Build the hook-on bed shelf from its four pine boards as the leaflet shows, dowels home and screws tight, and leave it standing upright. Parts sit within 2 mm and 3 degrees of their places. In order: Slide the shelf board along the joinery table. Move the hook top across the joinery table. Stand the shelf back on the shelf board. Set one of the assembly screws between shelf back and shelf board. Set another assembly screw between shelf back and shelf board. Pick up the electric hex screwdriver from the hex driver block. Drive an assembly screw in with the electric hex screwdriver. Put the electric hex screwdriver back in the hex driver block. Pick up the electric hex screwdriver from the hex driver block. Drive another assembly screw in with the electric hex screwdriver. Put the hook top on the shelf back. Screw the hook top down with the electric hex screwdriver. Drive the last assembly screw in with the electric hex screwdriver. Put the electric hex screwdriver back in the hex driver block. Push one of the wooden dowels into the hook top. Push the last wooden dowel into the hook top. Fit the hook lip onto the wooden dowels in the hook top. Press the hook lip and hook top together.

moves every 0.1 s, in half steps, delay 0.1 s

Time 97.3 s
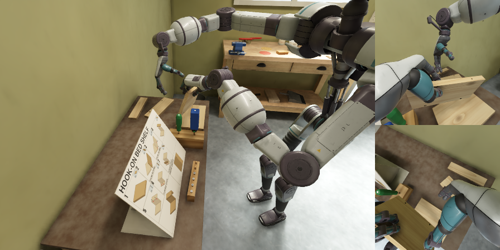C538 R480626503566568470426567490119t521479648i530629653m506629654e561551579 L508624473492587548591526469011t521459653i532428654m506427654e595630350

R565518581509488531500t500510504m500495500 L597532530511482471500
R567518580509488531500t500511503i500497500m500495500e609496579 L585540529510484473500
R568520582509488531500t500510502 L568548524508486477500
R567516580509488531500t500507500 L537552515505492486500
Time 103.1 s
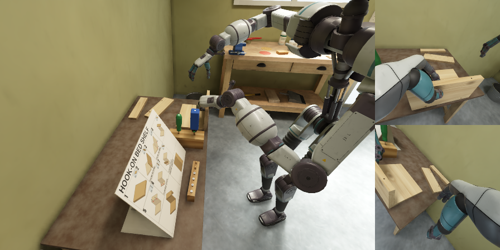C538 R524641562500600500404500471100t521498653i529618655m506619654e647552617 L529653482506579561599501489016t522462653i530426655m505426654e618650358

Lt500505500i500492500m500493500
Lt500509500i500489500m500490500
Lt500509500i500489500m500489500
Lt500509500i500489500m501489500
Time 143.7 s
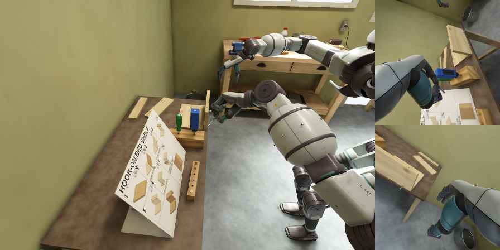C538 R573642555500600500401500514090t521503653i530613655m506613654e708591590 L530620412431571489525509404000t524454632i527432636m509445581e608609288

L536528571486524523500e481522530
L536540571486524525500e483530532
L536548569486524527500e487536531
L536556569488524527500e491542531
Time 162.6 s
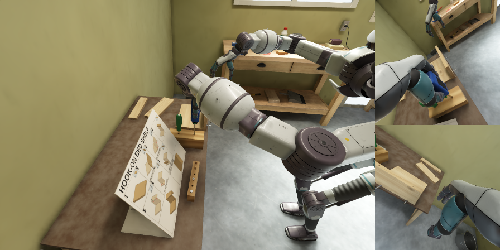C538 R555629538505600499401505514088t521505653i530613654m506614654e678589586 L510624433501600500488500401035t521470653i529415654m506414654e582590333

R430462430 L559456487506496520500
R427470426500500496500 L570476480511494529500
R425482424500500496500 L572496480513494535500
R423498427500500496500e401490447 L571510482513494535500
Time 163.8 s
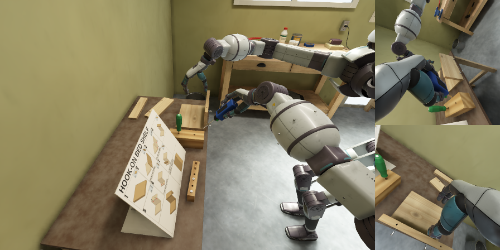C538 R511634496516599497402517513089t521503653i530613655m506613654e626589554 L547624428438577514496515401035t521470653i530415654m506414654e608599287

R443560447500500498500e446518437 L569558532511494535500
R447558450500500498500 L568562538511494533500e514612519
R452560456 L568568542511496533500e519622530
R461562465500500500500 L567572548509496535500e526634542
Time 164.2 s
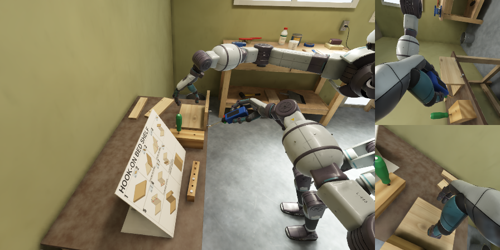C538 R498649482520598497403520513089t521503653i530613655m506613654e612594537 L563637436419556517495522403035t522470653i530415654m506415654e613626289

R474568476 L567578552509494533500e535648553
R485564489 L565580556509494533500e547650560
R496558498 L565584558509494533500e562646561
R500540500 L565584558509494533500e574638562
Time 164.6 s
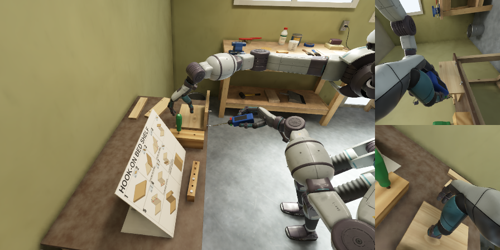C538 R493661478521598497403521513089t521503653i530613655m506613654e609599531 L574651445409537517493527404035t522470653i530415654m506415654e619649298

R502524500 L565586558509494531500e582628561
R502512500 L559584557509494531500e582612561
R500504502 L551582556509496531500e577592557
L528572548506496526500e554562547
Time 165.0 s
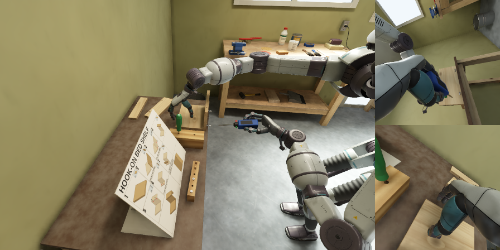C538 R493667478520598497403520513089t521503653i530613655m506613654e610602531 L588669459402512514490533406035t522470653i530415654m506415654e639680314

L495558535503498516500e523534536
L468538521501500508500e500510522
L459526510e489500511
L466512505e486494505
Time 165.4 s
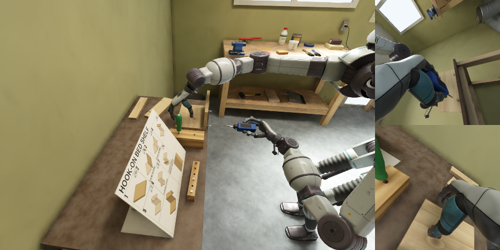C538 R493667478520598497403520513089t521503653i530613655m506613654e610602531 L588679465401501513488534407035t522470653i530415654m506415654e642685319

L480508502500500500500e490496503
L490502501
L496500500
hold
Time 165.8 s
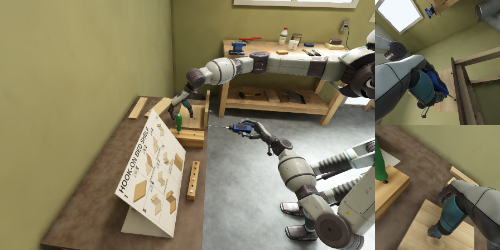C538 R493667478520598497403520513089t521503653i530613655m506613654e610602531 L583682466401501513488534407035t522470653i530415654m506415654e640684320

hold
hold
R500502500
R500508500
R500516500
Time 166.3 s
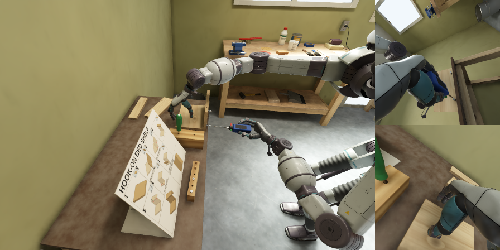C538 R493668478520598497403520513089t521503653i530613655m506613654e610603531 L582682466401501513488534407035t522470653i530415654m506415654e640684320

R502522500
R502528502
R502530502
R504524502500500504500
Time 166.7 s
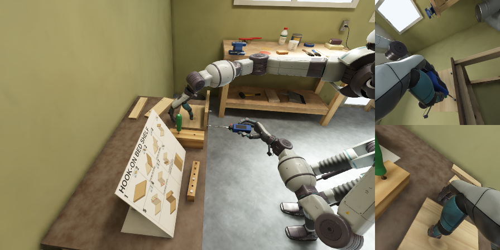C538 R493673478520598497403520513089t521503653i530613655m506613654e610606531 L582682466401501513488534407035t522470653i530415654m506415654e640684320

R508514499503500508500
R512506499503500510500
R512504499501500508500
R508506501501500506500
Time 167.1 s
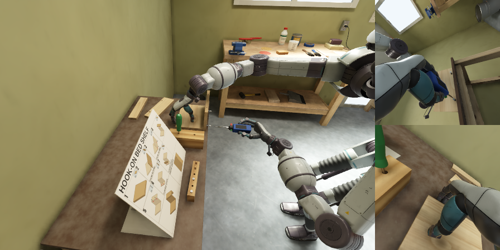C538 R495676478514599498402514513089t521503653i530613655m506613654e612607535 L582682466401501513488534407035t522470653i530415654m506415654e640684320

R504508500
R504510498
R502512498500500500500
R502514500t501499500
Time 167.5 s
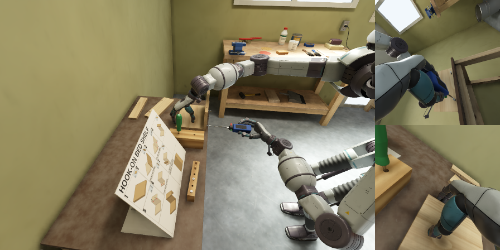C538 R495676478513599498402513513090t520503653i530614654m506613654e613608535 L582682466401501513488534407035t522470653i530415654m506415654e640684320

hold
hold
hold
Rt502499501
L498500500
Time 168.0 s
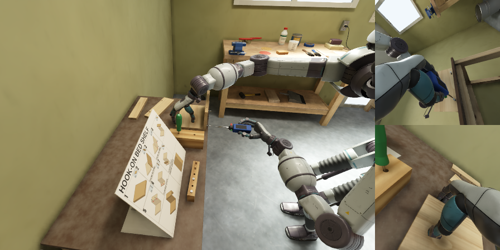C538 R495676478514599498402514513090t521503653i530614654m506613654e613608535 L583682466401501513488534407035t522470653i530415654m506415654e640684320

L496500500
L490498501
Ri500498500 L486498501
Rt501506500i500494500m500497500 L482498502
Rt501514501i500490501m500495500 L482498502500498500500
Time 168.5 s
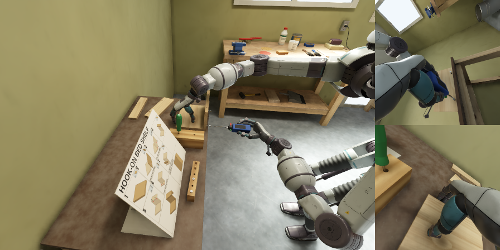C538 R495676478514599498402514513090t521502654i530613654m506613654e613608535 L581681466401501513488534407035t522470653i530415654m506415654e639684320

Rt501518500i500488501m500493500 L482498502
Rt501514501i500491501m500496500 L488498503
Rt501510500i500493500 L492498501
Rt501506500i500495500m500497500 L494500501
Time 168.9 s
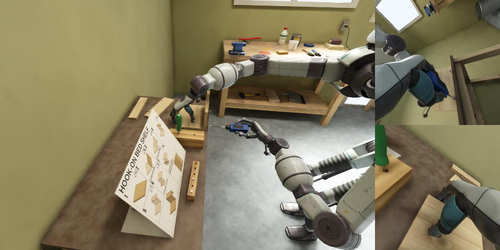C538 R495676478514599498402515513086t521505654i530611655m506612654e613608535 L577681466401501512489534407035t522470653i530415654m506415654e639684321

Rt501504500i500496500m500498500 L492500501
Rt501503500i500497500m500499500
Rt500501500i500498500 L494498501
L492500501
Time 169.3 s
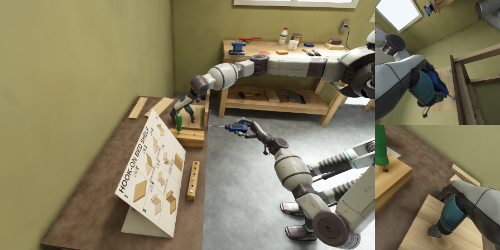C538 R495676478514599498402514513087t521504653i530612655m506612654e613608535 L577681466401501512489534407035t522470653i530415654m506415654e638684321

Rt501500500i500498500m500499500 L490500501
Rt500499500i500499500 L490500501
L490498501
L488500501
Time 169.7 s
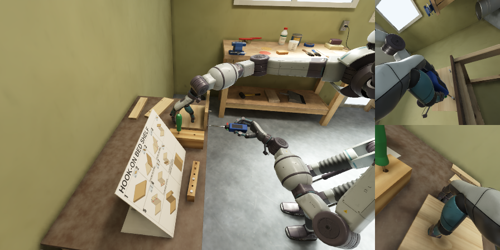C538 R495676478514599498402514513088t521505653i530613654m506613654e613608535 L576681467401501512489534407035t524471653i529415654m506415654e638684321

L488500501
Rm500499500
L488500499
Rt501499500 L486500499
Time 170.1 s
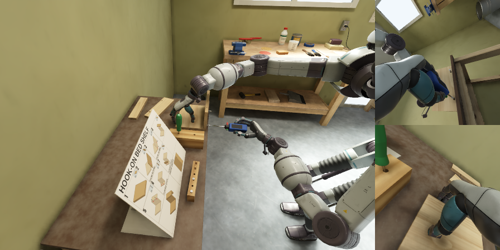C538 R495676478514599498402514513089t521504653i530613654m506613654e613608535 L576681467401501512489535407035t525471653i529415654m506416653e638684321

hold
L488500501
L488500501t500455482i500531488m500513495
L486500501
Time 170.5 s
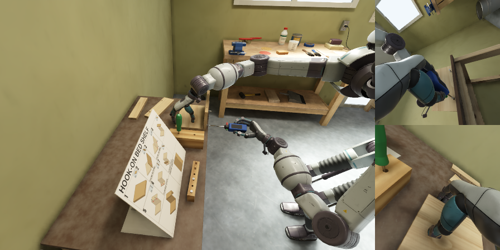C538 R495676478514599498402514513090t521503653i530613654m506614654e613608535 L576681467401501512489535407035t525471653i529415654m506416653e638684322

Le488490499
L486500499
hold
Lt498455483m501513496
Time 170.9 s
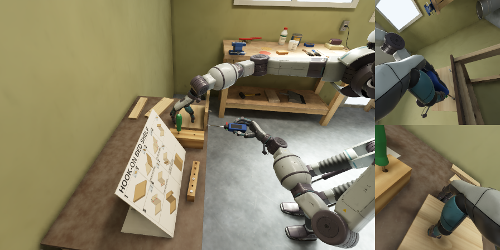C538 R495676478514599498402514513090t521504653i530614654m506614654e613608535 L575681467401501512489535407035t525470653i528415654m505417653e637683322

L486500501
hold
hold
hold
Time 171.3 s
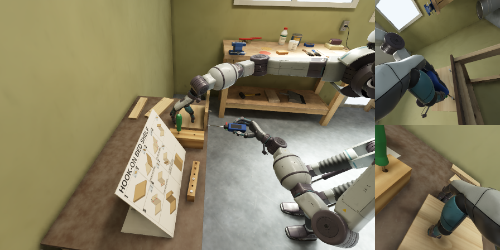C538 R495676478514599498402514513090t521504653i530614654m506614654e613608535 L575681467401501512489535407035t525471653i528415654m505417654e637683322

hold
Lt497455482i501532488
hold
hold
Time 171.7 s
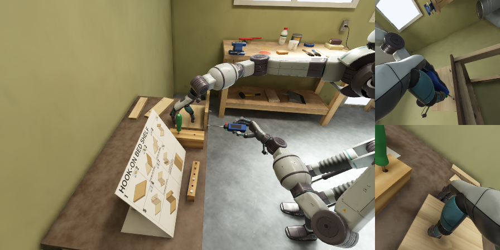C538 R495676478514599498402514513090t521504653i530614654m506614654e613608535 L575681467401501512489535407035t525471653i529415654m505416654e637683322

Lt496455482
hold
hold
hold
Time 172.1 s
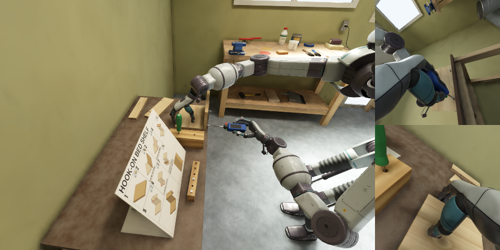C538 R495676478514599498402514513090t521504653i530614654m506614654e613608535 L575681467401501512489535407035t524471653i529415654m505416654e637683322

hold
Lt496455482
hold
hold
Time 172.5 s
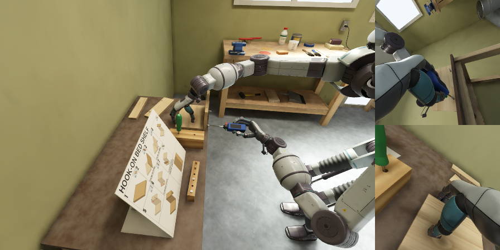C538 R495676478514599498402514513090t521504653i530614654m506614654e613608535 L574681467401501512489535407035t524471653i529415654m505416654e637683322

hold
Lt495455483
hold
hold
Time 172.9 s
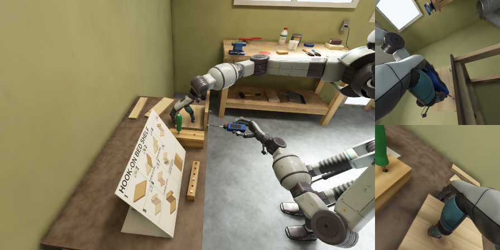C538 R495676478514599498402514513090t521504653i530614654m506614654e613608535 L574681467401501512489535407035t523471653i529415654m505416654e637683322

hold
hold
hold
hold
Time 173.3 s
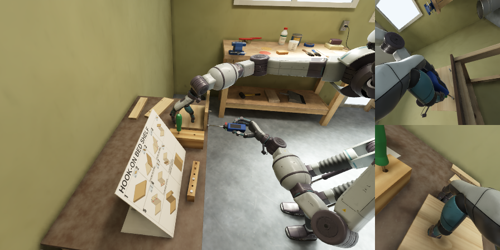C538 R495676478514599498402514513090t521504653i530614654m506614654e613608535 L574681467401501512489535407035t523471653i529415654m505416654e637683322

hold
hold
hold
Lt495455482m501514495
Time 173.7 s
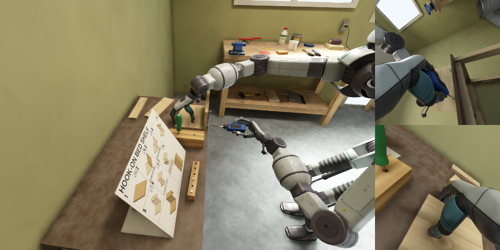C538 R495676478514599498402514513090t521504653i530614654m506614654e613608535 L574681467401501512489535407035t523471653i529415654m505416654e637683322

L494500501
hold
L492500501
hold
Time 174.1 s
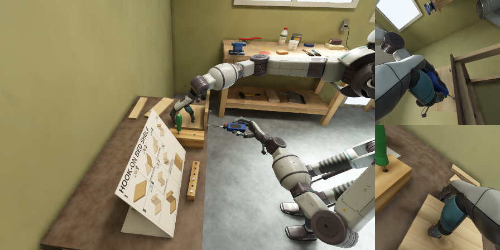C538 R495676478514599498402514513090t521504653i530614654m506614654e613608535 L574681467401501512489535407035t521471653i529415654m505415654e637683322

hold
L490500499
hold
hold
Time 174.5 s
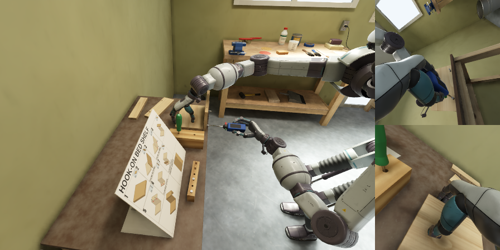C538 R495676478514599498402514513090t521504653i530614654m506614654e613608535 L574681467401501512489535407035t521471653i529415654m505415654e637683322

L488500501
hold
hold
L486500501
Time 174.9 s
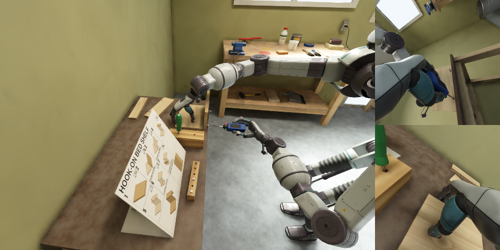C538 R495676478514599498402514513090t521504653i530614654m506614654e613608535 L574681467401501512489535407035t521471653i529415654m505415654e637683322

hold
L486498499
L486498499
hold
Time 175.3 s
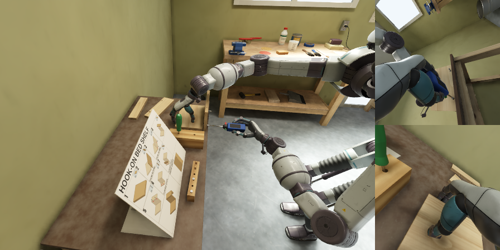C538 R495676478514599498402514513091t521503653i530615654m506615654e613608535 L574681467401501512489536407035t521471653i529415654m505416654e637683322

L486500501
L486500501
hold
R504514498 L486500499
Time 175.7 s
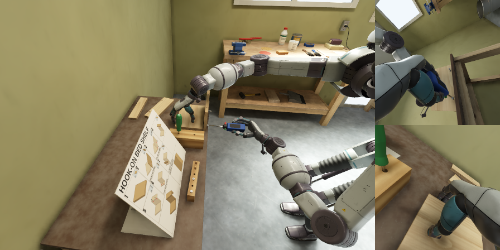C538 R495676478513599498402514513091t521503653i530615654m506615654e613608535 L573681467401501512489536407035t522471653i529415654m505416654e637683323

L484500501
hold
hold
L484500499
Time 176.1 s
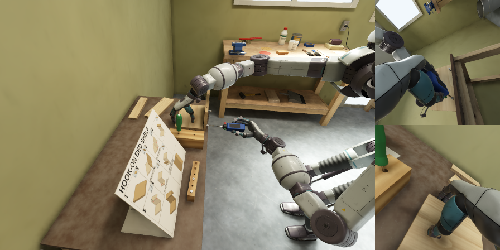C538 R495676478513599498402514513091t521503653i530615654m506615654e613608535 L573681468401501512489536407035t522471653i529415654m505416654e637683323

hold
hold
hold
L484500501
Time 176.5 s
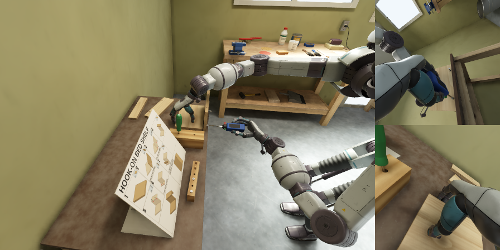C538 R495676478513599498402514513091t521503653i530615654m506615654e613608535 L573681467401501512489536407035t522471653i529415654m505416654e637683323

hold
hold
hold
hold
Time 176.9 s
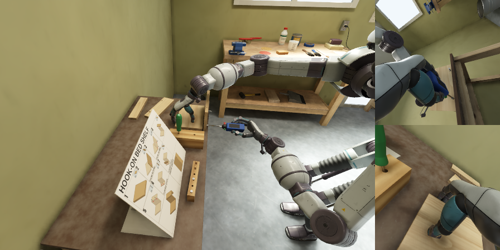C538 R495676478514599498402514513091t521504653i530615654m506615654e613608535 L572681468401501512489536407035t522471653i529415654m505416654e637683323

hold
Lt495455483
hold
L488500499
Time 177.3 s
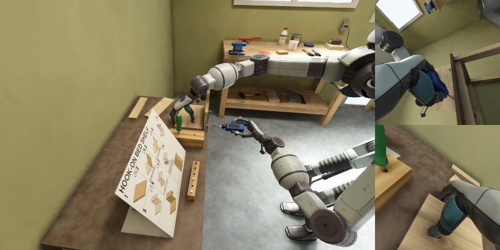C538 R495676478514599498402514513091t521504653i530615654m506615654e613608535 L572681468401501512489536407035t522471653i529415654m505416654e637683323

hold
L486500499
hold
hold
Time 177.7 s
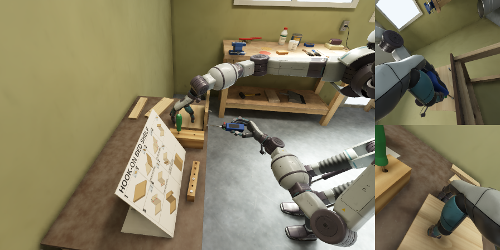C538 R495676478513599498402514513091t521504653i530615654m506615654e613608535 L572681468401501512489536407035t522471653i529415654m505416654e637683323

L486500501
hold
hold
L486500499
